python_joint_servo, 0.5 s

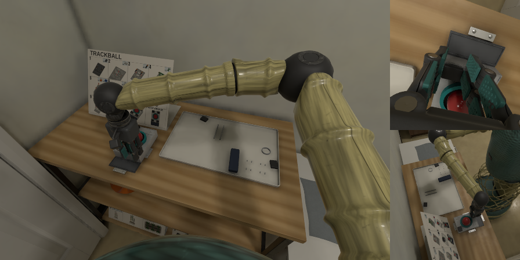R joints 101 -9 84 101 99 80 -70, 452 357 865, 0 1 -100, 1 100 1, 33. Torso joints 523. Base. Camera 129 23 1375, 68 20 -70, 29 -96 0
arm.servo_j([1.770, -0.152, 1.473, 1.768, 1.736, 1.400, -1.230])
arm.gripper.move(0.033)
torso.move(0.523)
base.move(0.000, 0.000, 0.000)

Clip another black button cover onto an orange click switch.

arm.servo_j([1.771, -0.156, 1.469, 1.765, 1.737, 1.405, -1.231])
arm.gripper.move(0.048)
